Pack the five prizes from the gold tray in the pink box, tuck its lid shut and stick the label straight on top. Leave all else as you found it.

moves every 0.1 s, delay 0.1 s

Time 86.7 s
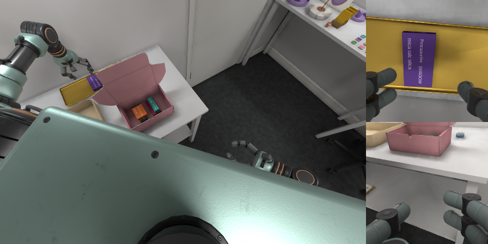C568 R554644276421535550554500584035t500474646i512525647m488525647e602595171 L370641374491599512419500442064t500541645i512460647m488460647e379575285 E517568

R500500499 L498501497
hold
hold
hold
hold
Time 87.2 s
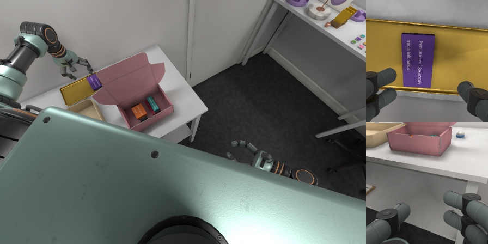C568 R554644277421535550554500584035t500474646i512525647m488525647e601596171 L370641375491599512419500442064t500541645i512460647m488460647e378575286 E517568

hold
hold
L503513500499500499500
L507527503497500497500
L510534503497500497500
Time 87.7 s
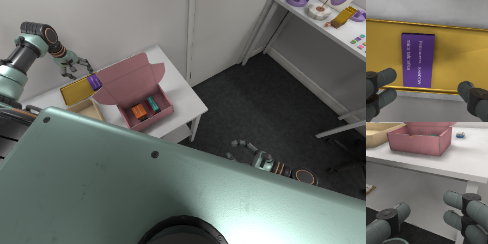C568 R554644277421535550554500584035t500474646i512525647m488525647e601596172 L370642375491599512419500442064t500541645i512460647m488460647e379578287 E517568

L509533502497500498500
L505528499
L502522498
L500519497
L501517497
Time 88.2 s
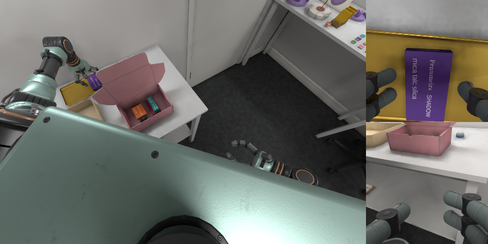C568 R554644277421535550554500584035t500474646i512525647m488525647e601595172 L373658377495600507419500442064t500541645i512460647m488460647e390590293 E517568

L500510497
hold
L500500497
Li500499500
Lt500496500i500504500m500504500
Lt500493500i500506500m500507500
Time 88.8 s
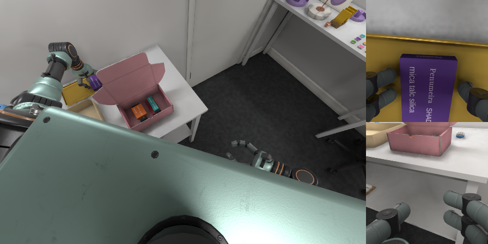C568 R553644277421535550554500584035t500474646i512525647m488525647e601596172 L373663377495600508419500442064t500541645i512460646m488460647e392592294 E517568

Lt500496500i500503500m500503500
Lt500493499i500507500m500505499
Lt500491498i500509499m500507499
Li500509499
L500498497t500492499i500508499m500508499
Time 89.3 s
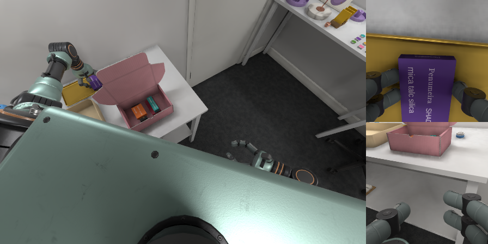C568 R553644277421535550554500584035t500474646i512525647m488525647e601596172 L373663377495600508419501442051t500534645i512465646m488466646e392592294 E517568

L500489497
L500477497
L499464497t500491499
L496458496
L487458494
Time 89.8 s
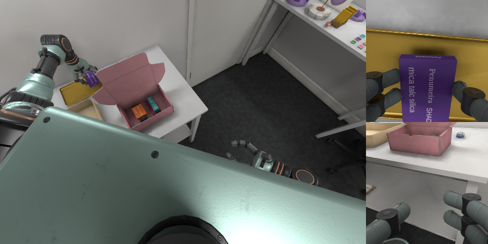C568 R554644277421535550554500584035t500474646i512525647m488525647e601595172 L373652377495600508419500442051t500534645i512466646m488466646e389588292 E517568

L479465491500501500500
L478474490
L482483491500501500500
L490491493
hold
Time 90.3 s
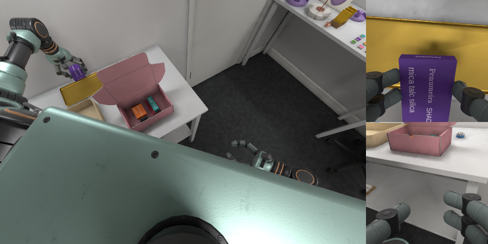C568 R554644277421535550554500584035t500474646i512525647m488525647e601596172 L364638375495600507418500443051t500534645i512466646m488466646e381577290 E517568

hold
hold
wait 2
B499498501
B495491504
B489481508
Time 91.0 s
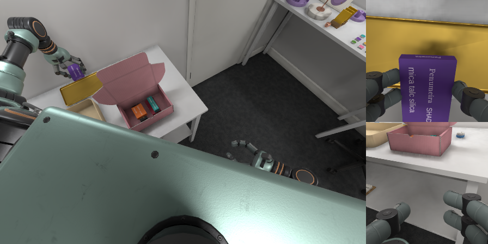C568 R554644277421535550554500584035t500474646i512525647m488525647e601596171 L363638375495600507418500443051t500534645i512466646m488466646e380576290 E517568

B484471512
B479462516
B475455520
L500498495 B472448523
B470444524
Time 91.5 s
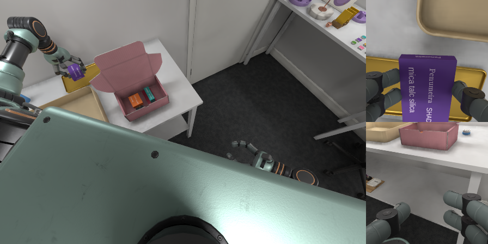C568 R554644276421535550554500584035t500474646i512525647m488525647e599595173 L364638374495600507418500443051t500534645i512466646m488466646e379576293 E517568

B468441525
L501499496 B467440526
B467439527
B468443525
L498507506 B472448523
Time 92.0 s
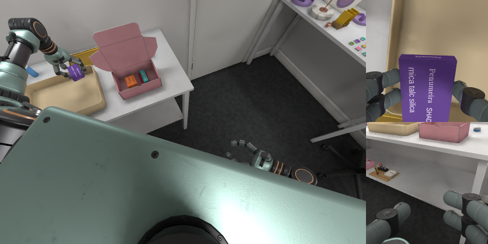C567 R553645279421534550553500585035t500474646i512525647m488525647e598597176 L362637377495600508418500443051t500534645i512466646m488466646e379578295 E517568

B476454520
L499502503 B480462517
B484470513
L499501500 B489480509
B494490504
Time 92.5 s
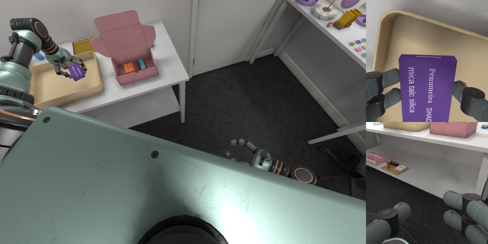C567 R552645280421535550554500584035t500474646i512525647m488525647e596598177 L362638378495600508418500443051t500534645i512466646m488466646e380579297 E517568

hold
hold
hold
hold
hold
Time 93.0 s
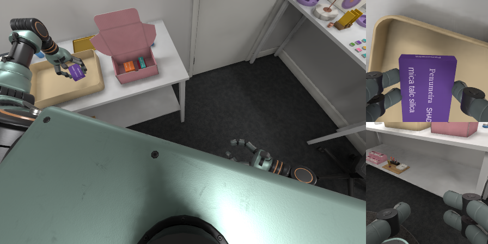C568 R553645279421535550554500584035t500474646i512525647m488525647e599598175 L362639377495600507418500443051t500534645i512466646m488466646e382579295 E517568

L513496500500501500500
L525494503500503500500
L537493507500504500500
L544492509501505500500
L549492511501505500500
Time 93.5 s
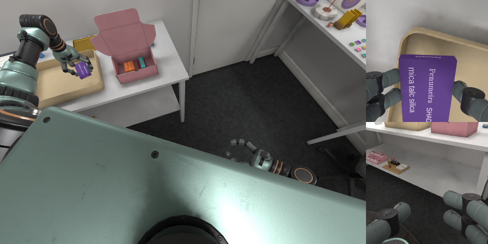C568 R553645279421535550554500584035t500474646i512525647m488525647e598598175 L373636379495600507416500446051t500534645i512466646m488466646e383581296 E517568

L549494512500505500500
L549496513500505500500
L549498514500506500500
L549501515500506500500
L549503515500506499500
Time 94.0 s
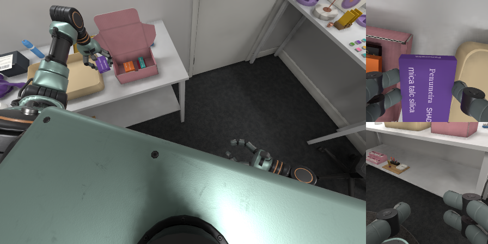C568 R552645279421535550554500584035t500474646i512525647m488525647e598598175 L399634387496600508411500455051t500534645i512466646m488466646e395591303 E517568

L547506515500507499500
L543508515500507500500
L533508512500505500500
L524507509501504500500
L512504504
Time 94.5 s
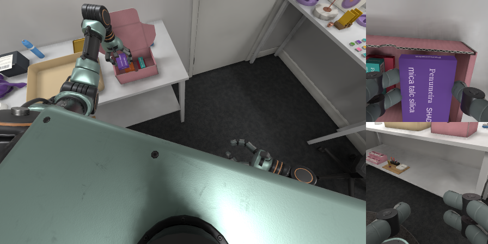C568 R552645279421535550554500584035t500474646i512525647m488525647e598598175 L420637394497600508406500465051t500534645i512466646m488466646e415598312 E517568

L503501501
hold
hold
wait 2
L499500499
hold
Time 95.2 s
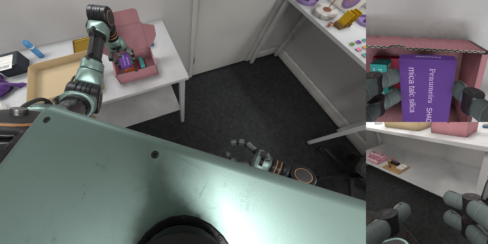C568 R552645279421535550554500584035t500474646i512525647m488525647e598598175 L422638395497600509406501466051t500534645i512466646m488466646e418599313 E517568

L499501499
hold
hold
hold
L496506510
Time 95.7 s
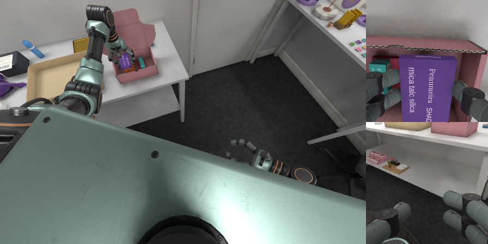C568 R552645279421535550554500584035t500474646i512525647m488525647e598598175 L422638395497600509406501466051t500534645i512466646m488466646e417599313 E517568

L492514520
L492522520
L495528515
L497526507500500501500
L498521501
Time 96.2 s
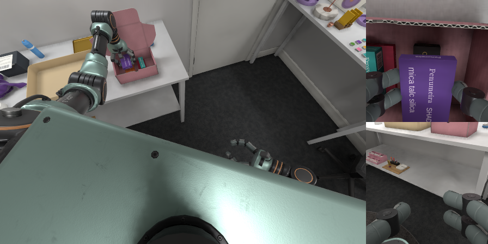C568 R552645279421535550554500584035t500474646i512525647m488525647e598598175 L419647403498600508406501466051t500534645i512466646m488466646e422594318 E517568

L500515499
L500512499
L500507499
hold
hold
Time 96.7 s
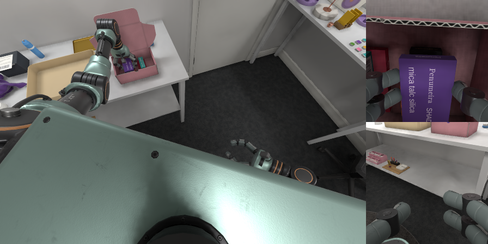C568 R552645279421535550554500584035t500474646i512525647m488525647e598598175 L419655404497600508406500466051t500534645i512466646m488466646e425594319 E517568

hold
Lt500495499i500503500m500503500
Lt500500499i500501500m500501500
Lt500502500i500499500m500499500
Lt500503500i500497500m500497500
Lt500503500i500496500m500496500
Lt500505500i500495500m500495500
